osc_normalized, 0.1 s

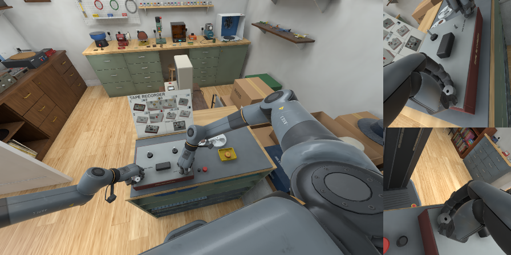R 402 -103 85, 0 -1 -100, -62 79 0, 16, tips 16 30 123, 25 64 125, 6 61 124, -13 41 57. L 437 159 84, 0 1 -100, -50 87 1, 16, tips 19 -30 123, 25 -64 125, 6 -62 124, -14 -59 121. Base. Head -19 49. Camera 124 -26 754, 62 -22 -75, -33 -94 0

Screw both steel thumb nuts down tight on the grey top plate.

[0.000, 0.000, 0.000, -0.003, 0.004, -0.252, 0.98, 0.000, 0.000, 0.000, 0.000, 0.000, 0.000, 0.000, 0.000, 0.000, 0.000, 0.000, 0.000, 0.000, 0.000, 0.000, 0.004, -0.002, -0.254, 0.99, 0.000, 0.000, 0.000, 0.000, 0.000, 0.000, 0.000, 0.000, 0.000, 0.000, 0.000, 0.000, 0.000, 0.000, 0.000, 0.000, 0.000]
